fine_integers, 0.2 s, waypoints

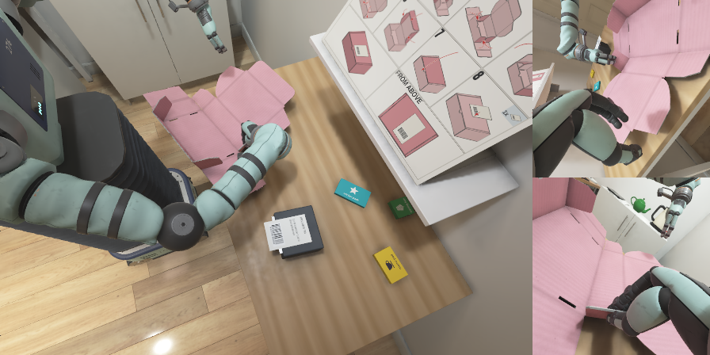R 514 -130 805, -17 12 -98, 3 99 12, 0, tips 12 29 103, 18 37 104, 3 47 103. L 547 204 885, 37 0 -93, 0 100 0, 34, tips 12 -15 104, 18 -62 105, 4 -62 105. Base. Camera 418 -537 1506, 15 36 -92, 93 -36 1
51393,-12964,80510,-260,-29664,-1782,17,1206,2913,10340,1758,3704,10370,323,4676,10290,54703,20386,88458,3,27636,11,3425,1223,-1532,10412,1815,-6223,10539,389,-6212,10497,0,0,0

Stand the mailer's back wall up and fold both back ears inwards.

51332,-12909,80440,-320,-29571,-1755,0,2038,5130,9331,1478,2054,9392,421,4280,10074,50707,23328,88640,-48,27632,28,3766,1223,-1432,10412,1815,-6423,10539,389,-6512,10497,29,66,-1
